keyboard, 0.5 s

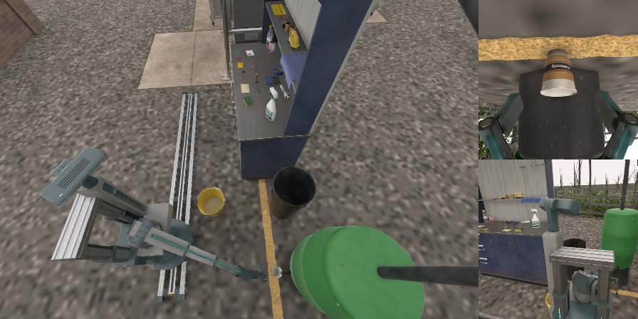R 189 1924 -52, 69 72 5, -7 0 100, 96. Base. Camera 2069, -2 86 51, 100 2 0

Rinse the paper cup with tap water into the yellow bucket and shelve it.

> d35 f22 w2
